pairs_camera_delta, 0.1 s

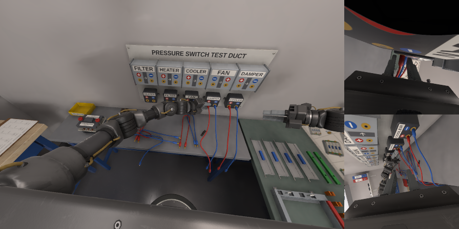R 452 3 552, -75 -9 65, 47 62 63, 28. L 228 -55 747, 88 -7 47, 34 -59 -73, 28. Base. Head 6 49. Camera 1532, 0 -66 -75

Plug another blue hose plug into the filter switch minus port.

R: position x=+0 y=+0 z=+0 | L: position x=-1 y=+1 z=-1 rotation rx=+0.0 ry=+0.0 rz=-0.1 | base forward=+0 left=+0 turn_left=+0.0
